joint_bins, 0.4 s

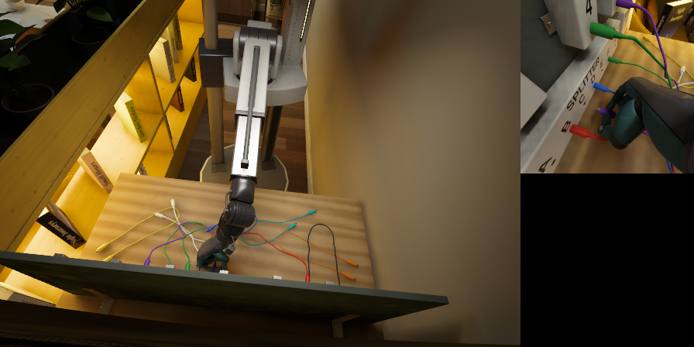R joints 10 77 181 -29 -55 116, 783 -196 49, 53 14 -83, -18 -94 -27, 0, tips 17 36 105, 19 56 103, 7 33 70, -8 29 64, -17 31 56. Torso joints 705. Base. Camera 1011 -161 899, -57 15 -81, 12 99 9

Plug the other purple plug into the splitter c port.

128 128 131 128 128 128 1 128 128 128 128 128 128 128 128 128 128 128 128 128 128 128 128 128 128 128
